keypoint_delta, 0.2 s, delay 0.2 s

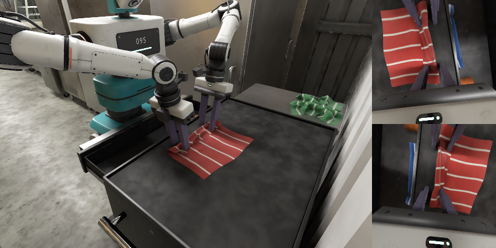R -19 406 537, 16 98 14, 77 -3 -64, 37. L 77 406 646, -12 98 -17, -74 3 67, 36. Base. Camera 1382, 0 53 85, 100 0 0

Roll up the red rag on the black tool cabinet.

R500500499504499498497500504 L501502499499500501499500501
